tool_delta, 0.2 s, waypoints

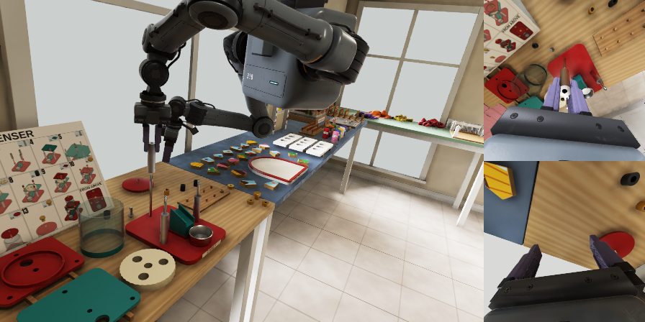R -254 451 1196, -15 99 6, 9 8 -99, 94. L -224 299 834, 0 100 -1, 96 0 28, 20. Base. Camera 550, 4 35 94, 99 -12 0

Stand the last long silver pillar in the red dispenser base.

R500501500499500500500 L501501505500500500490 B500500500
